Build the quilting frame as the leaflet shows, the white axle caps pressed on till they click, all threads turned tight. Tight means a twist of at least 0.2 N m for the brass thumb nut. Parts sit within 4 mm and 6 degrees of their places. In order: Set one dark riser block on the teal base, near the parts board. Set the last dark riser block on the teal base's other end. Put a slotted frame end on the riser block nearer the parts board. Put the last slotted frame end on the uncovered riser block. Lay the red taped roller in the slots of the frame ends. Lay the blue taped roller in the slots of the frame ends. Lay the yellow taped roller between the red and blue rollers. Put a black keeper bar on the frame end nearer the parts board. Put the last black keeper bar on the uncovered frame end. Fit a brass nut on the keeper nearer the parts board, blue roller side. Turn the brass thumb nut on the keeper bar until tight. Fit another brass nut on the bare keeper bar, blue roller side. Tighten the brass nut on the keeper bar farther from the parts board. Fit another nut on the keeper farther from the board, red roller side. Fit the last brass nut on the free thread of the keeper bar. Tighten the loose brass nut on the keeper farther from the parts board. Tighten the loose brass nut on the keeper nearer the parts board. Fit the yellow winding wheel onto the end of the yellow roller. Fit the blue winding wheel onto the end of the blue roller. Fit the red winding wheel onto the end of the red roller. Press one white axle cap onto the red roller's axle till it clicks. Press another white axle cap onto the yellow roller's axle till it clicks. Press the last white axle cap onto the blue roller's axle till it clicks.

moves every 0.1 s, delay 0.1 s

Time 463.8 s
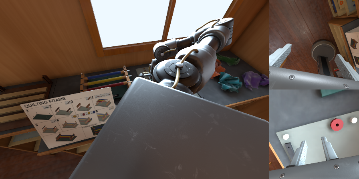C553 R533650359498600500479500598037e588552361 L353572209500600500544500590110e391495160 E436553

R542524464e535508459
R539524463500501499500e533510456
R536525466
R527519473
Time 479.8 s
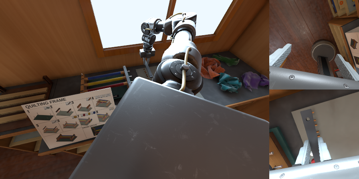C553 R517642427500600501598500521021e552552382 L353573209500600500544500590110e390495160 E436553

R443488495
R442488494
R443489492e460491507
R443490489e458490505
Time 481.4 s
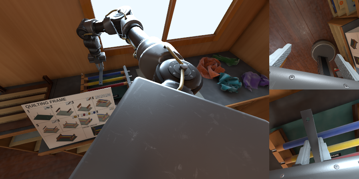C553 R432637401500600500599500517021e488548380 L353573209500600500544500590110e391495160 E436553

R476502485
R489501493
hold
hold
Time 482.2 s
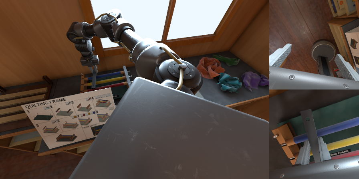C553 R424638396500600500599500517021e478549375 L353573209500600500544500590110e390495160 E436553

B500500532
R499499498 L500500497 B500500536
B500500524
hold
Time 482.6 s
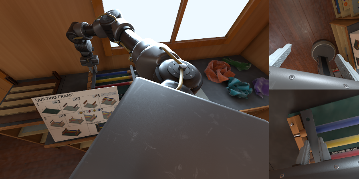C553 R423638396500600500599500517021e479549375 L353573209500600500544500590110e390495161 E436553

R503501502 L501499503
R503502504
hold
hold
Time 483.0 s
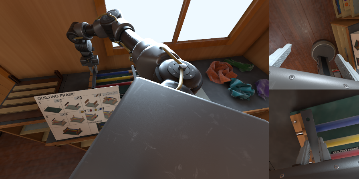C553 R423638396500600500599500517021e477549374 L353573209500600500544500590110e390495159 E436553

hold
hold
hold
hold
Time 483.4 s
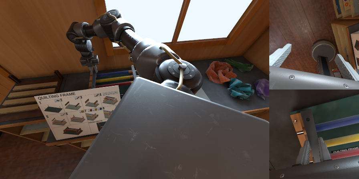C552 R424638396500600501599500517021e478549375 L353574209500600500544500590110e391495160 E436553

hold
R499500500
R494501497
R487503496
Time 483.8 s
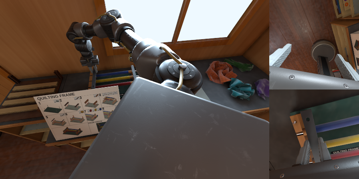C553 R423638396500600500599500517021e477549374 L353573209500600500544500590110e390495159 E436553

R482506495
R480507496
R483507496
R487505498
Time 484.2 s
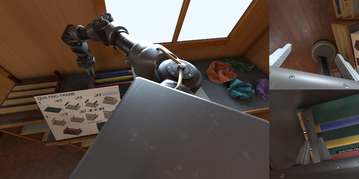C553 R416640394500600500599500517021e468552369 L353573209500600500544500590110e391495160 E436553

R493502498
R497501499
R500502500
R501505501
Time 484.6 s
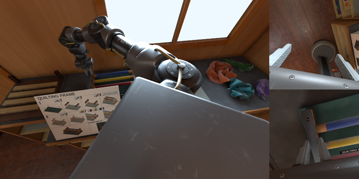C553 R414641394500600500599500517021e466553367 L353573209500600500544500590110e391495160 E436553

R500506500
R500506500
hold
R501501500
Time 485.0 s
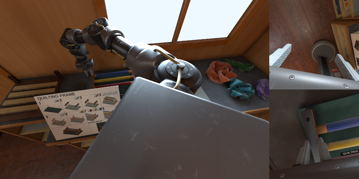C553 R414644394500600500599500517021e465555367 L353573209500600500544500590110e391495160 E436553

hold
hold
R500503500498500497500
R499505500498501495500
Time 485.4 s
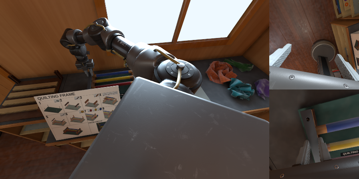C553 R414644394500600500599500517021e466555367 L353573209500600500544500590110e390495160 E436553

R498509500
R499511500
R502512499500500502500
R502507500502500504500
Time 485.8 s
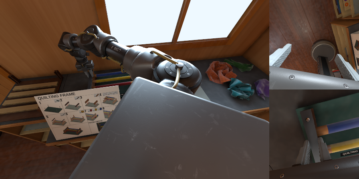C552 R414647394504600499599496517021e458559360 L353573209500600500544500590110e391495160 E436553

R502503500501500504500
hold
hold
hold
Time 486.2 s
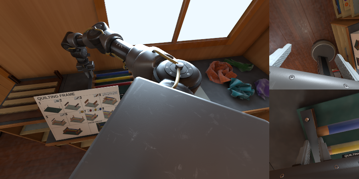C553 R413648394500600500599500517021e463558365 L353573209500600500544500590110e390495160 E436553

R500502500500499500513
hold
hold
hold
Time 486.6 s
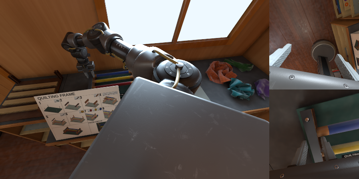C553 R414648394500600500598500518034e464558365 L353573209500600500544500590110e390495160 E436553

hold
hold
hold
R501491501
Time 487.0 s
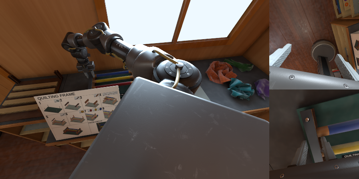C553 R414648394500600500598500518034e464558365 L353573209500600500544500590110e391495160 E436553

R503480502
R512466504500499500500
R524460506500497500500e533466525
R539468510500495500500e547467530
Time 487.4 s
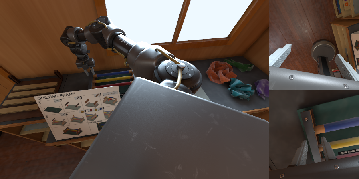C553 R418637395500600500598500519034e472549371 L353573209500600500544500590110e391495160 E436553

R551483513500493500506
R559494515500492500500
R559498515499491500500
R559500514499492500500
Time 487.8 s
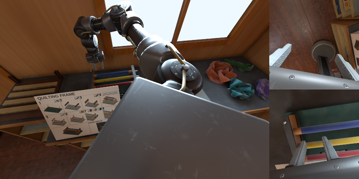C553 R439632401499600500596500529040e494543382 L353573209500600500544500590110e390495160 E436553

R559500513500492499500
R559500512500492499500
R558500511500491500500
R560502511500492500500
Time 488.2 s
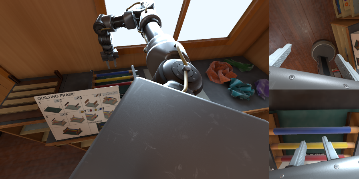C553 R463633406500600500592500540040e517544386 L353573209500600500544500590110e391495160 E436553

R559502510500492500500
R560502510500492499500
R559502509500491500500
R558503508500492500500
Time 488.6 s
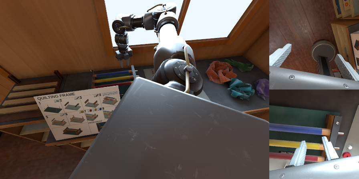C553 R486633410500600501586500551040e538547385 L353573209500600500544500590110e390495160 E436553

R560504507500492500500
R559506506500492499500
R560509505500491499500
R558512505500492500500
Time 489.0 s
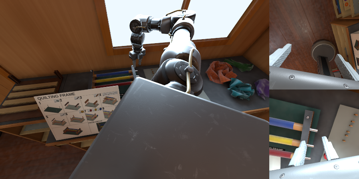C553 R510636412500600501580500560040e558552380 L353573209500600500544500590110e390495160 E436553

R559514504500492500500
R559515503500492499500e536503482
R558514503500492499500e531496483
R557514502500492500500e528491484
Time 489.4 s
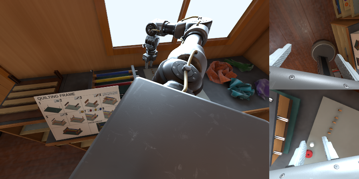C553 R533642414500600500573500569040e572553373 L353573209500600500544500590110e390495160 E436553

R557514502500492500500
R557515501500492500500
R558516500500492500500
R557516499500492500500
